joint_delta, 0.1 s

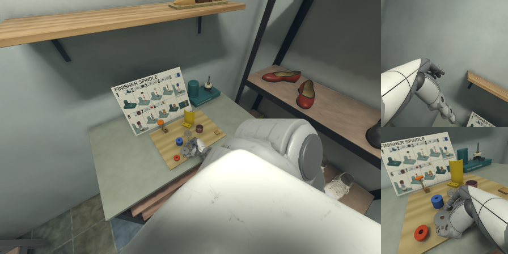R joints -42 9 16 129 -151 36 -131, 344 -339 26, 59 39 -71, 56 -83 0, 28, tips 13 18 134, 16 77 135, 7 47 75, -11 43 67. L joints 58 50 0 140 -128 96 -73, 505 108 561, 48 -77 -43, -88 -42 -22, 104, tips 9 10 133, 25 -112 135, 6 -113 135, -11 -113 131. Torso joints 820. Base. Head -53 50. Camera 99 -61 674, 38 -51 -77, -80 -60 0

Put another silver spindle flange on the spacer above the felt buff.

R500500501502500502501485t501511498i501488498m500500497r500500497 B500500500
